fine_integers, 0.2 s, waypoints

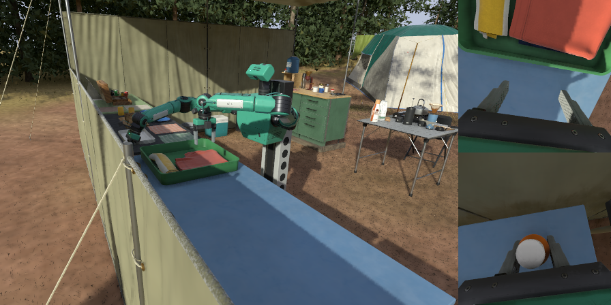R 907 -279 85, 46 -5 -88, -14 -99 -1, 43. L 644 169 222, 0 0 -100, -99 15 0, 88. Base. Camera 1424 1320 670, -60 -73 -34, -78 63 3
90715,-27934,8490,30214,-2177,7496,4280,64444,16883,22227,-20486,23814,40,8760,0,0,0

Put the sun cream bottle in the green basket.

90016,-27908,12503,30190,-2237,7579,3790,64396,16893,22261,-20548,23689,62,8760,-6,-45,0
